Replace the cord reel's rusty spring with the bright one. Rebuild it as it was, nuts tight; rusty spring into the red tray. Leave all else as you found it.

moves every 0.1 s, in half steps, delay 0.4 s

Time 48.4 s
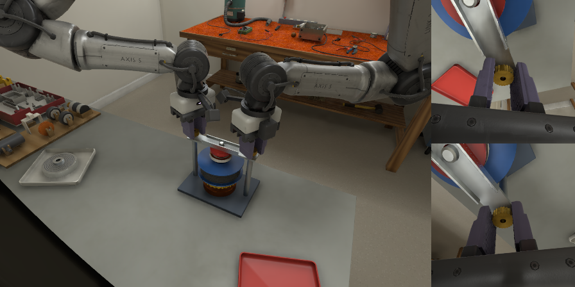C538 R493595381500600500426500432023e413533378 L527595364500600500581500559023e607553380

R500494498 L500494500
R500488498 L500490500
R500478498 L500482500
R500470498500502500500 L502476502500504500500
R492464499500506500500 L503474510500508500500
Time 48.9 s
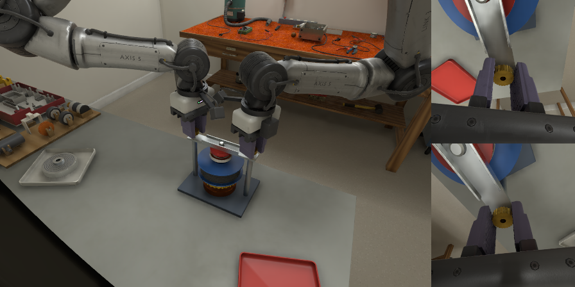C538 R493595381500600500429500429023e413531375 L527595364500600500577500563023e606552383

R482466497500510500500e479486512 L504480520500514500500
R467482494500520500500 L505492534500522500500
R459504493502530500500 L511504543500530500500
R459524493500536500500 L520516547500534500500e530490476
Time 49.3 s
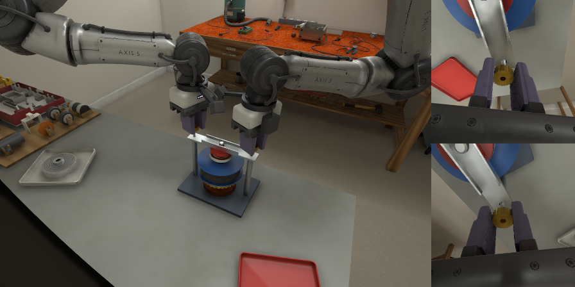C538 R493591381500600500429500430023e412530374 L527592364500600500578500562023e606552383

R467540494500538500500 L523526540500536500500
R474548496500536500500 L528536528500538500500
R476548496500536500500 L529544516502538500500
R474548496500536500500 L531546506502536500500
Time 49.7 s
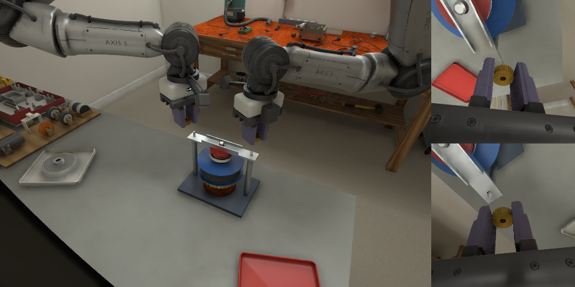C538 R487587380500600500420500440023e406527379 L529589370500600500587500550023e609551383

R474548496500538500500 L530548500500536500500
R476548496500538500500 L530548500500536500500
R476548496498536500500 L530548498500536500500
R476548496498536500500 L530546498500536500500e514498445
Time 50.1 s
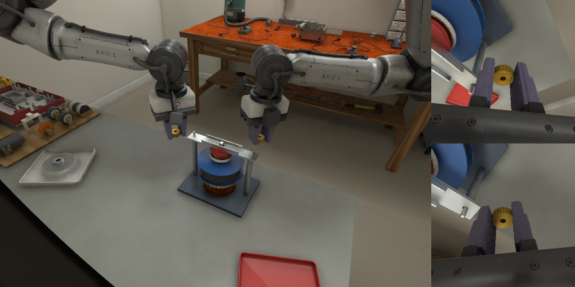C538 R481596379500600500407500463023e402530390 L534597376500600500597500525023e616549375

R476548496500538500500 L530546498500538500500
R475548494500538502500 L530546498502538500500
R476548496500536500500 L530548498502536500500
R476548496500536500500 L530548500500536500500
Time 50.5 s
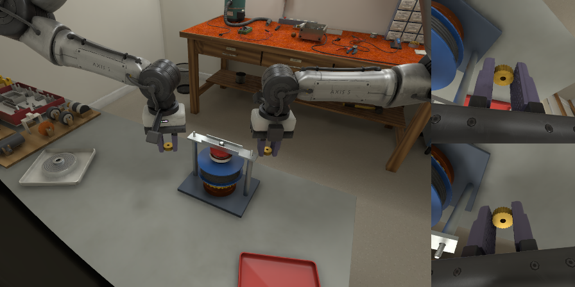C538 R475606378500600500401500490023e401533399 L540607376500600500600500499023e620548365

R474548496500536500500 L530546498500536500500
R478544496500534500500 L528542498500534500500
R480540498500530500500 L524538496500530500500
R484528497498524500500 L518528501500522500500
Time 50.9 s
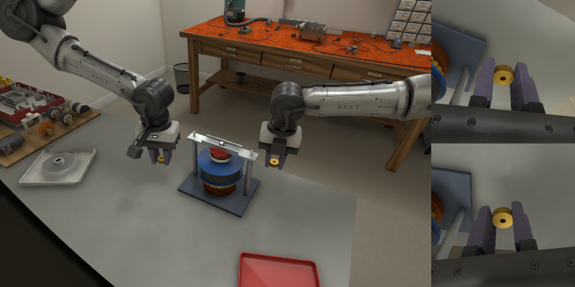C538 R470616377500600500401500516023e401537406 L546617376500600500596500473023e622548355

R492518499498514500500 L512518499500514500500
R496508498500506500500
L502504500
hold
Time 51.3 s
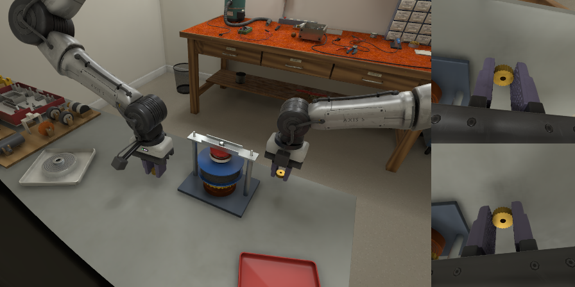C538 R465626376500600501408500540023e403540411 L552626376500600500587500450023e623548349

hold
L498498500
hold
hold
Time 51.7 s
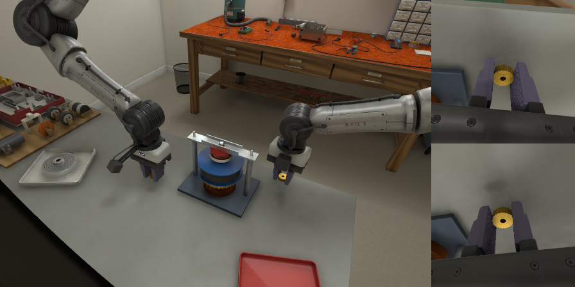C538 R464628376500600500411500546023e403541413 L554628375500600500583500445023e622548347

R500500502
hold
hold
hold
R500506500 L500506500
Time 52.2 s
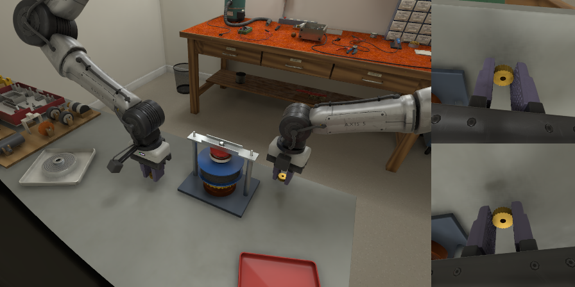C538 R464628376500600500411500546023e403541413 L554628376500600500583500445023e622548348

R502512500 L500514500
R502518502 L500520500
R500522502 L500524500e490508495
R500522502 L502522500
R500516498498500500517 L500516498500500500517
